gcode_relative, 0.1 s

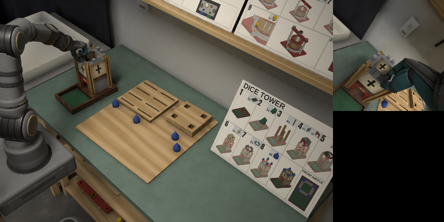R 462 244 204, 9 3 -100, 99 -5 9, 2, tips 14 29 105, 14 49 106, 5 38 53. Base. Camera -201 -939 1119, 51 53 -68, 71 -70 0

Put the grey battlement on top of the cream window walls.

G91 G1 X0.0 Y0.0 Z0.0 A0.0 B0.0 C0.0 S0.0
